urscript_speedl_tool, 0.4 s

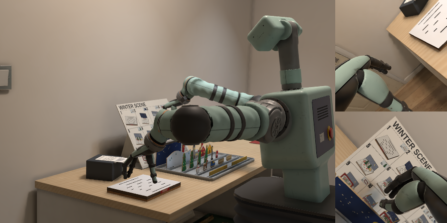R 16 312 2059, -6 100 6, -86 -8 50, 13, tips 13 27 105, 18 53 106, 3 52 105. L -66 384 1393, 0 100 0, 86 -1 -51, 81, tips 13 10 103, 18 -89 104, 3 -90 105. Base. Camera 508, 0 13 99, 100 -4 0

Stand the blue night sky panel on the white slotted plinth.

speedl(in_tool([-0.001, -0.009, 0.004, 0.05, 0.06, 0.04]), a=5) # right
rq_move(214) # right
set_thumb([0.000, 0.000, 0.000]) # right
set_index([0.000, 0.000, 0.000]) # right
set_middle([0.000, 0.000, 0.000]) # right
speedl(in_tool([0.000, 0.000, 0.000, 0.00, 0.00, 0.00]), a=5) # left
rq_move(0) # left
set_thumb([0.000, 0.000, 0.000]) # left
set_index([0.000, 0.000, 0.000]) # left
set_middle([0.000, 0.000, 0.000]) # left
set_base([0.000, 0.000, 0.000])
